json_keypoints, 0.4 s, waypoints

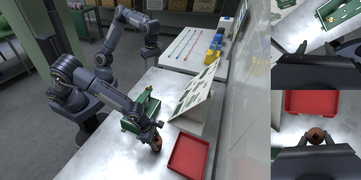R 647 -165 51, 46 8 -89, 16 -99 0, 53. L 463 163 257, 0 0 -100, -59 -80 0, 62. Base. Camera 757 -508 710, -40 64 -66, 87 48 -6
{"right": {"points": [592.3, -173.6, 157.3, 641.5, -128.5, 51.1, 653.2, -200.7, 51.0]}, "left": {"points": [463.4, 163.5, 376.6, 439.1, 130.1, 256.7, 487.8, 196.0, 256.5]}, "base": [0.0, 0.0, 0.000]}

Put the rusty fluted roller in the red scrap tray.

{"right": {"points": [637.9, -163.4, 214.0, 688.0, -123.6, 107.8, 697.9, -185.7, 107.7]}, "left": {"points": [464.3, 162.5, 376.4, 439.6, 129.7, 256.4, 488.2, 195.7, 256.4]}, "base": [-0.1, 0.2, 0.000]}
